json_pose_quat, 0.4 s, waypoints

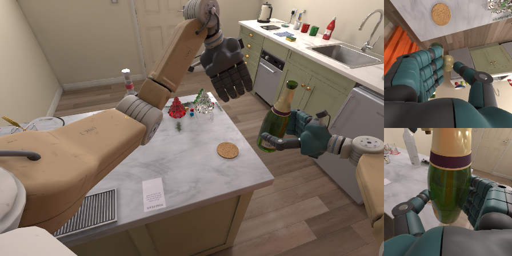R 731 15 171, 28 92 -26, 96 -28 6, 82, tips 0 -55 180, 43 52 184, 14 52 184, -14 52 184, -43 52 184. L 705 189 319, 30 -37 -88, 85 53 6, 24, tips 0 26 180, 43 -24 183, 14 -24 183, -14 -24 183, -43 -24 183. Camera 102 41 655, 67 35 -66, 47 -89 0
{"right": {"position": [0.731, 0.015, 0.171], "rotation": [0.345, -0.624, -0.492, -0.499], "gripper": 0.082, "thumb": [0.000, -0.055, 0.180], "index": [0.043, 0.052, 0.184], "middle": [0.014, 0.052, 0.184], "ring": [-0.014, 0.052, 0.184], "little": [-0.043, 0.052, 0.184]}, "left": {"position": [0.705, 0.189, 0.319], "rotation": [0.229, 0.477, 0.843, -0.091], "gripper": 0.024, "thumb": [0.000, 0.026, 0.180], "index": [0.043, -0.024, 0.183], "middle": [0.014, -0.024, 0.183], "ring": [-0.014, -0.024, 0.183], "little": [-0.043, -0.024, 0.183]}}

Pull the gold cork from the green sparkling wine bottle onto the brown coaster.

{"right": {"position": [0.731, 0.015, 0.174], "rotation": [0.346, -0.624, -0.491, -0.500], "gripper": 0.067, "thumb": [0.000, -0.026, 0.175], "index": [0.043, 0.040, 0.183], "middle": [0.014, 0.038, 0.183], "ring": [-0.014, 0.040, 0.183], "little": [-0.043, 0.040, 0.183]}, "left": {"position": [0.697, 0.198, 0.221], "rotation": [0.202, 0.440, 0.871, -0.085], "gripper": 0.009, "thumb": [0.000, 0.002, 0.170], "index": [0.043, -0.012, 0.179], "middle": [0.014, -0.012, 0.179], "ring": [-0.014, -0.012, 0.179], "little": [-0.043, -0.012, 0.179]}}
